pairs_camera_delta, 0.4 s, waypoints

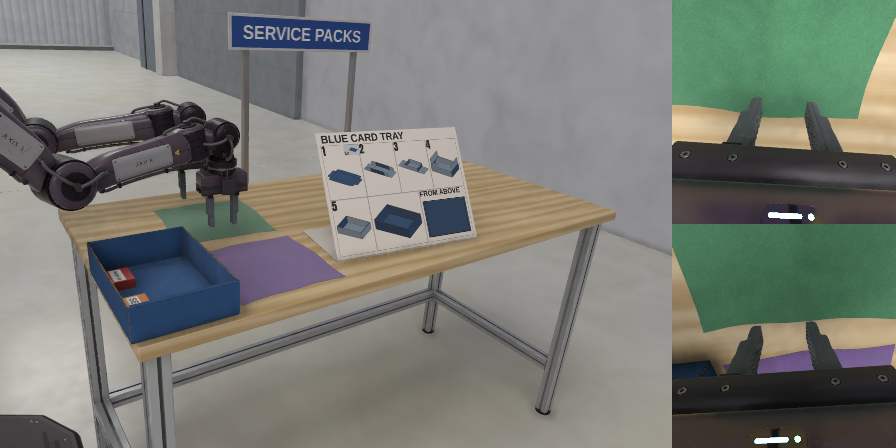R -275 -11 1285, -7 93 37, 84 -14 52, 45. L -389 -85 1449, -7 93 37, -84 14 -52, 45. Base. Camera 533, 7 -93 -37

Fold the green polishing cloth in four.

R: position x=+6 y=+7 z=+28 rotation rx=+0.3 ry=+0.8 rz=+0.4 | L: position x=+10 y=+9 z=+27 rotation rx=+0.0 ry=+0.6 rz=+0.2 | base forward=+0 left=+0 turn_left=+0.0
